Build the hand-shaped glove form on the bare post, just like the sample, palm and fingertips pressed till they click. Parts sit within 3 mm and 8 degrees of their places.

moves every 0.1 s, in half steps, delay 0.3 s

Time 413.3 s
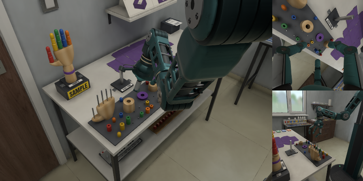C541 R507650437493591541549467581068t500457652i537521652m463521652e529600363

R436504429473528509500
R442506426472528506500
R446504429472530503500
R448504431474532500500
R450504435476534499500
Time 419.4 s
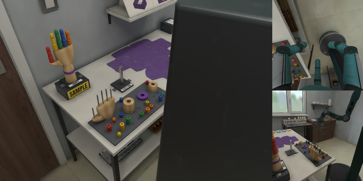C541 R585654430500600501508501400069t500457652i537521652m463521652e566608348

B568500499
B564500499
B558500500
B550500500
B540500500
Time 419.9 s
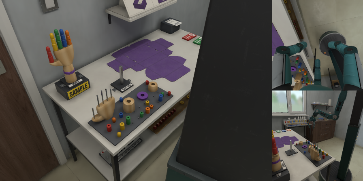C541 R602655460500600500507500400069t500457652i537521652m463521652e582608377

R497498495501500498500 B528500500
B514500500
B504500502
B500500508
B499500517
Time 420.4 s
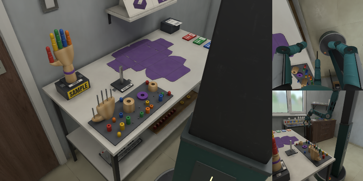C541 R612655479500600500507500400069t500457652i537521652m463521652e593608398

B500500527
B500500536
B501500544
R499500502 B500500551
B500500557
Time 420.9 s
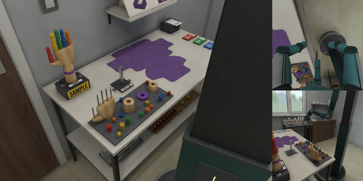C541 R606655480500600501513501401069t500457652i537521652m463521652e592608400

B500500564
B500500570
R499500502 B500500575
B500500579
B500500583
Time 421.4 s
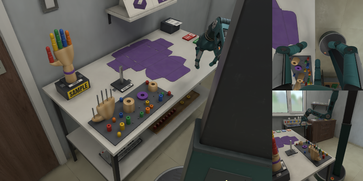C541 R583655483500600500532500405069t500457652i537521652m463521652e586608402

B500500586
B500500587
B500500588
B500500588
B500500587
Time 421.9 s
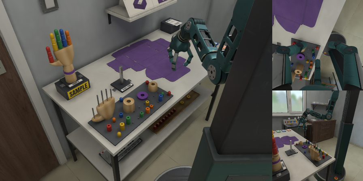C541 R550655480500600500558500419069t500457652i537521652m463521652e577608402

B500500585
B500500582
B500500578
B500500573
B500500567
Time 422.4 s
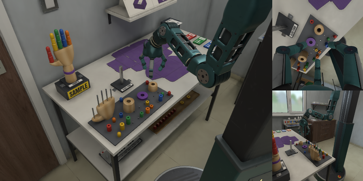C541 R518655466500600500580500440069t500457652i537521652m463521652e567608400

B500500561
B500500555
B500500548
R502500501 B500500540
B500500532
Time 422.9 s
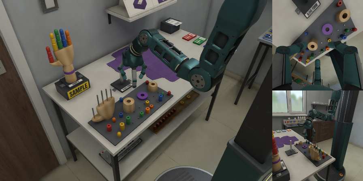C541 R496655448500600500592500461069t500457652i537521652m463521652e560608395

B500500523
B500500514
R502500501
hold
hold
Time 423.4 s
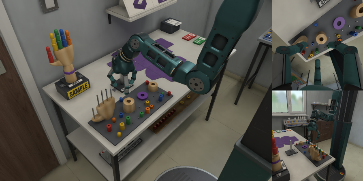C541 R488655437500600500596500473069t500457652i537521652m463521652e556608392

hold
hold
R512504507500502500500
R526506513500506500500
R529512515500506500500
R521514512500506500500
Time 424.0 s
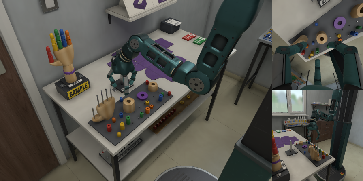C541 R487655437500600500596500473069t500457652i537521652m463521652e556608392

R512512507
R503504502
hold
hold
hold
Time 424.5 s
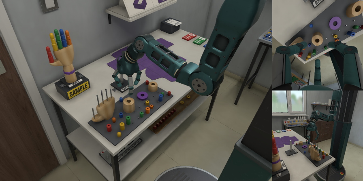C541 R493657440500600500595500469069t500457652i537521652m463521652e559608391

hold
R500504500
R500518500e500518500
R500536500e500536500
R501548498e500546500
R500548500e500544500
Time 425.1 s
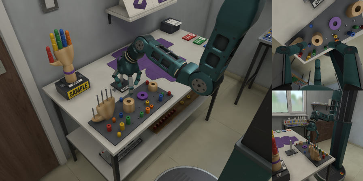C541 R493658440500600500595500469069t500457652i537521652m463521652e559608391

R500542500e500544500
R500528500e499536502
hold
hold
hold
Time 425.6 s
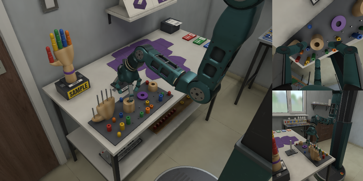C541 R493669439500600500595500469069t500457652i537521652m463521652e559619391

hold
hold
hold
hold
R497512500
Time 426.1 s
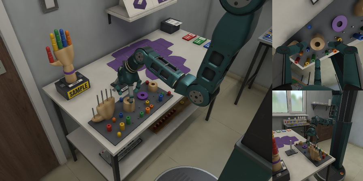C541 R493670439500600500595500469069t500457652i537521652m463521652e559621391

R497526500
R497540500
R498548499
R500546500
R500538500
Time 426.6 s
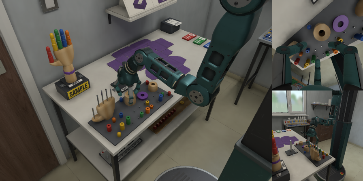C541 R492672440500600500595500469069t500457652i537521652m463521652e559621391

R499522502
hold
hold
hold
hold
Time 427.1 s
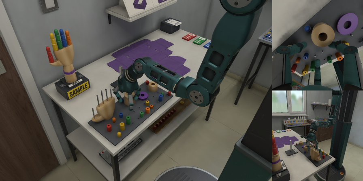C541 R492682439500600500595500469069t500457652i537522652m463521652e559621391

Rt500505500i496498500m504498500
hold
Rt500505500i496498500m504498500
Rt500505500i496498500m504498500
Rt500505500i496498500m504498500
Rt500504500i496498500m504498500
